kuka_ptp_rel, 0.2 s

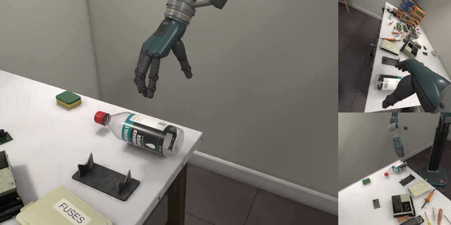R joints 7 108 -37 101 -45 33 139, 413 -443 188, -11 9 -99, 93 37 -7, 96, tips 15 -12 123, 21 106 124, 4 106 125, -13 107 122, -28 104 102. Torso joints 707. Camera 604 174 538, -25 -79 -56, -96 29 0

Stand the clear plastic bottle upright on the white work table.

PTP_REL {A1 -3.26, A2 -13.73, A3 13.75, A4 -9.60, A5 -11.90, A6 15.27, A7 -0.63}
